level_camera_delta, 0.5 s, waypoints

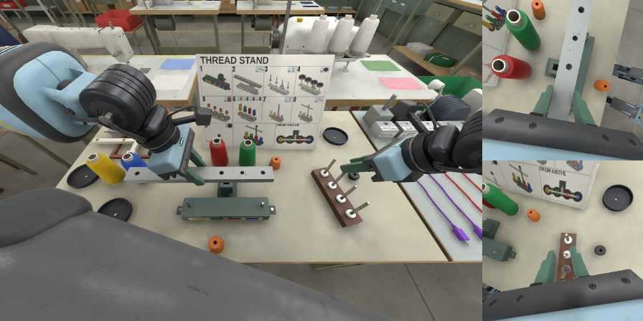R 274 326 229, -25 87 43, 87 0 50, 28. L -98 326 207, 33 94 0, 1 0 -100, 36. Base. Head 17 53. Camera 1221, 0 80 60, 100 0 0

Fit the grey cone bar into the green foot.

R500500500500500500500 L553551457500500499484 B500500500
